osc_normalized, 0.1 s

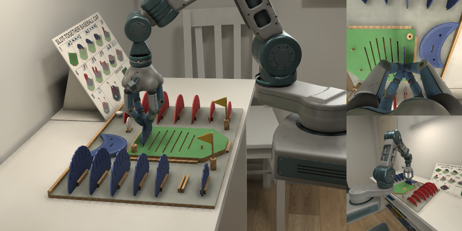R 531 101 847, 1 -5 -100, 84 -55 4, 5, tips 0 -12 156, 12 0 156, 0 12 156, -12 0 156. Base. Camera -162 1407 1426, 39 -84 -36, -91 -41 -5

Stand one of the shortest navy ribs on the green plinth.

[0.004, 0.008, -0.001, 0.000, 0.000, 0.000, 1.00, 0.000, 0.000, 0.000, 0.000, 0.000, 0.000, 0.000, 0.000, 0.000, 0.000, 0.000, 0.000, 0.000, 0.000, 0.000]
